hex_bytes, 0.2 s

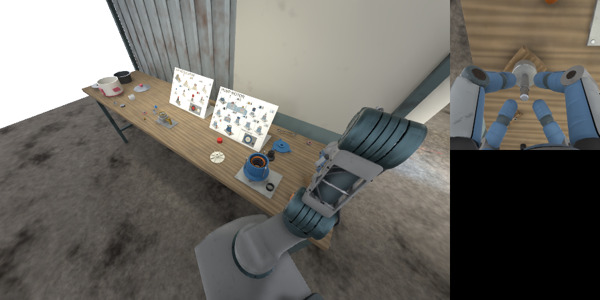R 475 583 410, 0 100 0, -15 0 99, 40, tips 0 -29 157, 30 0 158, 0 29 157, -29 0 157. Base. Camera 732, 0 74 67, 100 0 0

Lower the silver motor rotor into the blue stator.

7FB8038E0800800800C07800800800800800800800800800800800800800800800
